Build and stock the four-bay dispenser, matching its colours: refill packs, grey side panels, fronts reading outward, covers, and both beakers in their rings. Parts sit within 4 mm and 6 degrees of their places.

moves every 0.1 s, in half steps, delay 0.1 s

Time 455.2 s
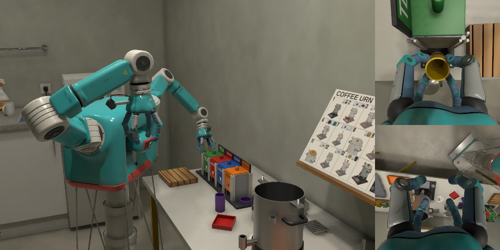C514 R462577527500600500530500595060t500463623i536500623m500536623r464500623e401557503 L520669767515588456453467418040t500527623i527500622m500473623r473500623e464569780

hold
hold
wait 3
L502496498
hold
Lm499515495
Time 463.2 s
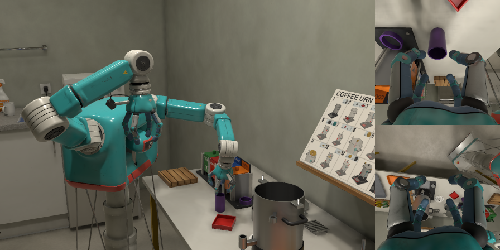C514 R462577527500600500530500595060t500463623i536500623m500536623r464500623e401557503 L527672647487592537454527416062t500538623i537500623m500462623r462500623e526603695

L500546500t500495500i495500500m500505500
L500530500t500495500r506500500
L500514500t500495500i495500500m500505500r506500500
Lt500495500i495500500m500505500r506500500
Lt500495500r506500500
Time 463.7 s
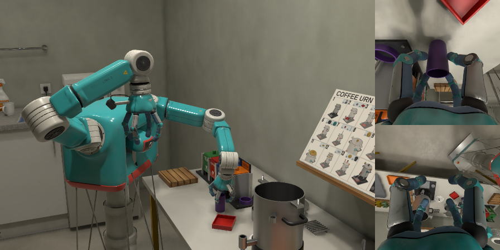C514 R462577526500600500530500595060t500463623i536500623m500536623r464500623e401557503 L527682646487592537454527416048t500530623i531500623m500469623r470500623e525607694

Lt500495500i495500500m500504500r506500500
Lt500495500i495500500m500505500r501500500
Lt500498499i497500499m500503499r504500498
L498494502t500495498i492500497m500508497r510500496
L498480502t500492496i487500495m500513495r515500494
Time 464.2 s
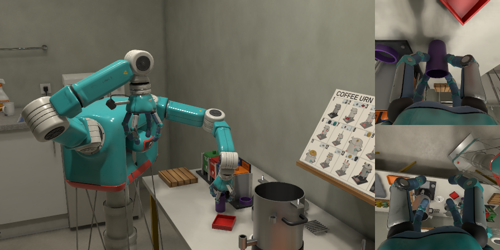C514 R462577526500600500530500595060t500463623i536500623m500536623r464500623e401557503 L527681647487592537454527416043t500527623i529500623m500471623r473500623e525607694

L502464502t500491497m500513496
L519454506502500500500
L540452513504500501500
L565460522506500503500
L582470528506498503500
